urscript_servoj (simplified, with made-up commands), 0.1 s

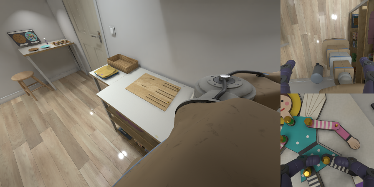R joints 75 135 -125 113 -45 -26 -84, -91 -639 22, -19 -28 -94, -84 54 0, 24, tips 0 -21 130, 0 20 130. L joints 155 0 -137 81 -59 70 -106, 383 142 410, 0 0 -100, 0 -100 0, 126, tips 0 75 146, 0 -74 147. Torso joints 512. Base. Head -50 45. Camera 69 -65 583, 45 -54 -71, -77 -64 0
right: servoj([1.3067, 2.3568, -2.1763, 1.9801, -0.7834, -0.4486, -1.4708])
right: rq_move(206)
right: set_thumb([0.000, -0.021, 0.130])
right: set_index([0.000, 0.020, 0.130])
left: servoj([2.7133, -0.0085, -2.3843, 1.4171, -1.0221, 1.2235, -1.8571])
left: rq_move(0)
left: set_thumb([0.000, 0.075, 0.146])
left: set_index([0.000, -0.074, 0.147])
set_torso([0.512])
set_base([0.000, 0.000, 0.0000])
set_head([-0.8737, 0.7853])

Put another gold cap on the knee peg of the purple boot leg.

right: servoj([1.2657, 2.3692, -2.1192, 2.0130, -0.8132, -0.4335, -1.4442])
set_base([0.000, 0.000, -0.0001])
set_head([-0.8709, 0.7849])
